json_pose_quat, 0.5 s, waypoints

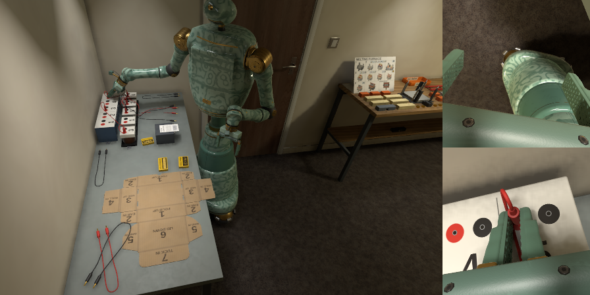R 284 -705 131, 52 -51 -69, -71 -71 0, 10. L 282 239 121, 20 -1 -98, 0 -100 1, 110. Base. Camera 1256 755 1036, -67 -38 -64, -54 84 6
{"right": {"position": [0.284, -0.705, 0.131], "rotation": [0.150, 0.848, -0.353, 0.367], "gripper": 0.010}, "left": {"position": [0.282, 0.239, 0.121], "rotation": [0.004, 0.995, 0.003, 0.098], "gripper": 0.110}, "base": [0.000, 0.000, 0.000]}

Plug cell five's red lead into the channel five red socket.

{"right": {"position": [0.284, -0.705, 0.132], "rotation": [0.143, 0.853, -0.356, 0.355], "gripper": 0.000}, "left": {"position": [0.282, 0.237, 0.121], "rotation": [0.003, 0.995, 0.002, 0.097]}}
